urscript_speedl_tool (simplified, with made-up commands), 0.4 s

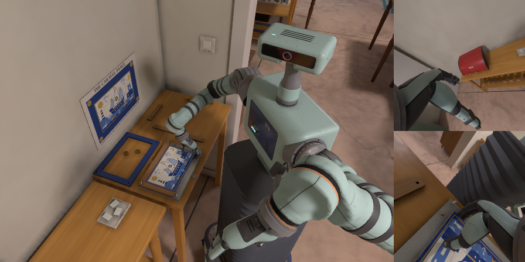R -37 1060 937, -19 98 7, 91 20 -36, 55, tips 13 6 105, 17 74 105, 3 74 105. L 70 516 218, 0 100 0, 95 0 31, 81, tips 13 10 103, 18 -89 104, 3 -90 105. Base. Camera 1092, 0 70 72, 100 0 0

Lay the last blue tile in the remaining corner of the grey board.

right: speedl(in_tool([0.000, -0.001, -0.001, 0.00, 0.00, 0.00]), a=5)
right: rq_move(127)
right: set_thumb([0.002, 0.006, 0.000])
right: set_index([-0.001, -0.001, 0.002])
right: set_middle([0.000, 0.003, 0.001])
left: speedl(in_tool([0.000, 0.000, 0.000, 0.00, 0.00, 0.00]), a=5)
left: rq_move(0)
left: set_thumb([0.000, 0.000, 0.000])
left: set_index([0.000, 0.000, 0.000])
left: set_middle([0.000, 0.000, 0.000])
set_base([0.000, 0.000, 0.000])
